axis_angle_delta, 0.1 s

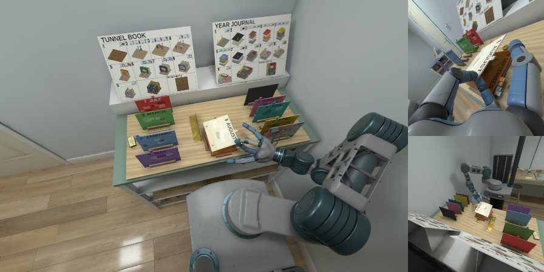R 345 -64 94, 59 79 -17, 1 -21 -98, 0, tips 0 -8 156, 97 0 156, 0 8 157, -97 0 156. Base. Head -10 58. Camera 8 151 741, 52 -9 -85, -17 -99 0

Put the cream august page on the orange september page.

position: 0.1 0.0 -0.5; rotation: -0.71 -0.58 -0.40 0.8; thumb: 0.0 1.0 -0.6; index: 0.0 0.0 0.0; middle: 0.0 -2.0 -1.3; ring: 0.0 0.0 0.0
